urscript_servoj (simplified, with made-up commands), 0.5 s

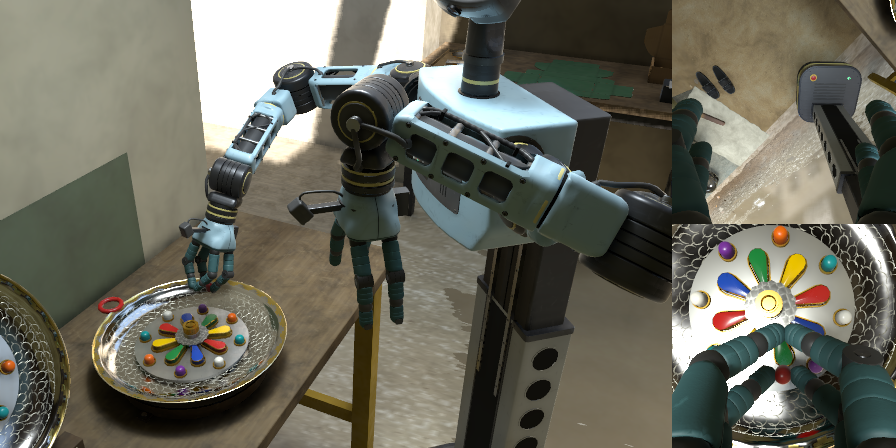R joints 80 49 -101 103 67 -50 117, 530 -147 164, 35 24 -91, 57 -82 0, 0, tips 19 -6 130, 19 7 131, -19 12 131, -19 -14 131. L joints 161 75 -131 118 117 -107 131, 353 324 457, 0 0 -100, 0 -100 0, 112, tips 19 66 131, 19 -66 131, -19 -66 131, -19 66 131. Torso joints 808. Base. Camera 567 944 919, -24 -83 -50, -96 27 1
right: servoj([1.3969, 0.8628, -1.7636, 1.8030, 1.1743, -0.8799, 2.0430])
right: rq_move(255)
right: set_thumb([0.019, -0.006, 0.130])
right: set_index([0.019, 0.007, 0.131])
right: set_middle([-0.019, 0.012, 0.131])
right: set_ring([-0.019, -0.014, 0.131])
left: servoj([2.8047, 1.3033, -2.2924, 2.0675, 2.0487, -1.8651, 2.2949])
left: rq_move(0)
left: set_thumb([0.019, 0.066, 0.131])
left: set_index([0.019, -0.066, 0.131])
left: set_middle([-0.019, -0.066, 0.131])
left: set_ring([-0.019, 0.066, 0.131])
set_torso([0.808])
set_base([0.000, 0.000, 0.0000])

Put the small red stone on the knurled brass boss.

right: servoj([1.3694, 0.6025, -1.7763, 1.5166, 1.2036, -0.8301, 2.0330])
right: set_thumb([0.019, -0.005, 0.129])
right: set_index([0.019, 0.004, 0.129])
right: set_middle([-0.019, 0.006, 0.129])
right: set_ring([-0.019, -0.008, 0.129])
left: servoj([2.8084, 1.3025, -2.2896, 2.0658, 2.0542, -1.8695, 2.2959])
set_torso([0.806])
set_base([0.000, 0.000, -0.0001])
